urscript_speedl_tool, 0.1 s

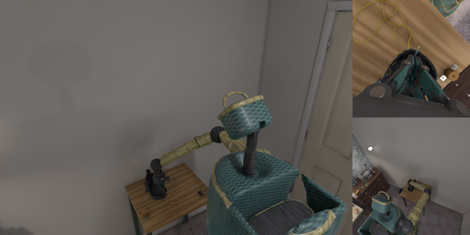R -173 1210 1218, 8 99 -7, -63 0 -78, 1. Camera 1313, -2 45 89, 100 5 0

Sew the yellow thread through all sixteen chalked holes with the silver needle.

speedl(in_tool([0.000, -0.002, 0.020, 0.00, 0.00, 0.00]), a=5)
rq_move(255)
